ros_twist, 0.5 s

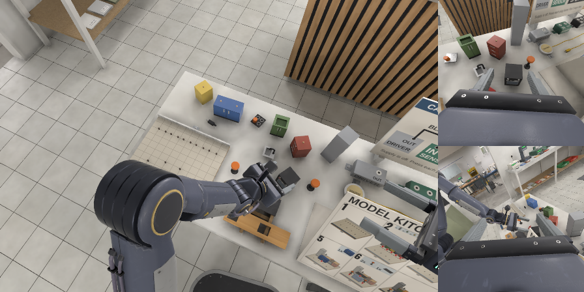R 420 -138 1182, 43 86 -27, 81 -50 -31, 110. L 526 16 931, 61 -54 -58, -66 -75 1, 74. Base. Camera 230 127 1687, 41 11 -91, 27 -96 0

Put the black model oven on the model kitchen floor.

right_twist: {linear: {x: -0.001, y: 0.001, z: 0.000}, angular: {x: 0.00, y: 0.00, z: 0.00}}
right_gripper: {position: 0.110}
left_twist: {linear: {x: 0.018, y: -0.031, z: -0.019}, angular: {x: 0.03, y: 0.02, z: 0.01}}
left_gripper: {position: 0.074}
cmd_vel: {linear: {x: 0.000, y: 0.000}, angular: {z: 0.000}}
